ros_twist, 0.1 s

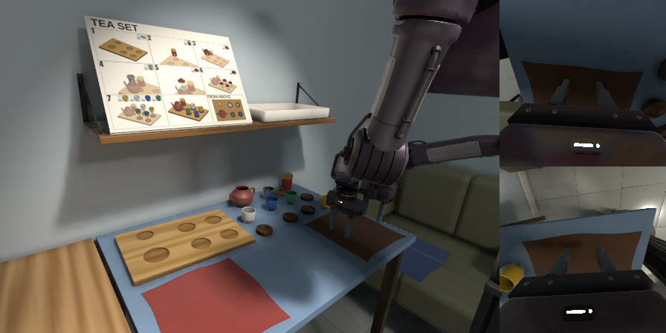R 326 -246 36, 1 0 -100, -100 2 -1, 50. L 329 -50 37, 1 0 -100, 100 -2 1, 50. Base. Camera -109 695 502, 74 -59 -31, -61 -79 5

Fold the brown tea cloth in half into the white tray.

right_twist: {linear: {x: 0.003, y: 0.002, z: -0.065}, angular: {x: 0.01, y: 0.04, z: -0.01}}
right_gripper: {position: 0.050}
left_twist: {linear: {x: -0.003, y: 0.001, z: -0.068}, angular: {x: 0.02, y: 0.02, z: 0.00}}
left_gripper: {position: 0.050}
cmd_vel: {linear: {x: 0.000, y: 0.000}, angular: {z: 0.00}}
